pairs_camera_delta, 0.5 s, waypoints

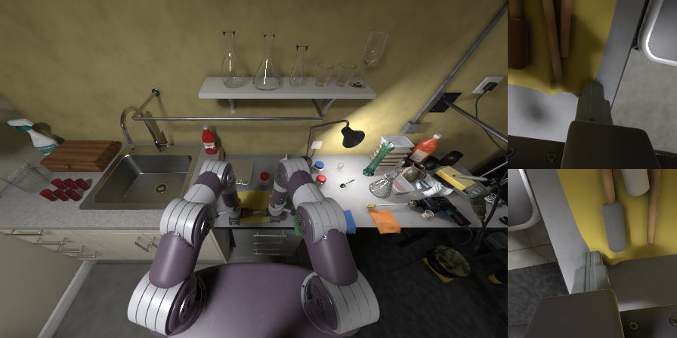R 106 281 937, 0 62 78, -1 -78 62, 0. L -96 289 930, 0 62 78, 0 78 -62, 0. Base. Head 0 48. Camera 1698, 0 -67 -74

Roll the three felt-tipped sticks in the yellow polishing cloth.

R: position x=+0 y=-5 z=-4 rotation rx=-0.9 ry=+0.0 rz=+0.0 grip=+16 | L: position x=-1 y=-5 z=-4 rotation rx=-0.9 ry=+0.0 rz=+0.0 grip=+16
